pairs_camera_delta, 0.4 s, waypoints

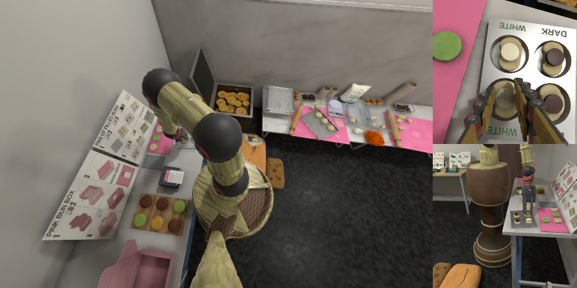R -239 -50 1119, 2 8 100, 99 -17 -1, 30. Base. Camera 1031, 0 -44 -90

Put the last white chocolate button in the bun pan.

position x=+2 y=+4 z=-2 rotation rx=+0.0 ry=-0.1 rz=+0.1 grip=-5 | base forward=+0 left=+0 turn_left=+0.0
